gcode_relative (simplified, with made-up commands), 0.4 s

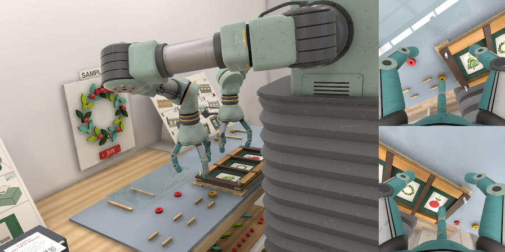R 431 -141 70, -1 7 -100, 0 -100 -7, 99, tips 0 -62 147, 47 27 146, -48 28 146. L 423 85 74, 0 -8 -100, 0 -100 8, 99, tips 0 62 147, 48 -28 146, -48 -28 146. Base. Camera -163 847 492, 59 -75 -28, -80 -59 -9

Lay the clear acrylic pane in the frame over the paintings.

T1 G91 G1 X70.1 Y80.3 Z-9.8 A3.5 B-0.3 C0.5 S65.5
T1 M100 (thumb) 0.0 11.5 0.0
T1 M100 (index) -12.6 -7.8 -10.9
T1 M100 (middle) 12.5 -7.8 -9.8
T2 G91 G1 X59.0 Y93.2 Z-5.0 A-0.9 B0.0 C0.0 S65.8
T2 M100 (thumb) 0.0 -11.5 0.0
T2 M100 (index) -12.6 7.8 -9.8
T2 M100 (middle) 12.6 7.8 -9.8
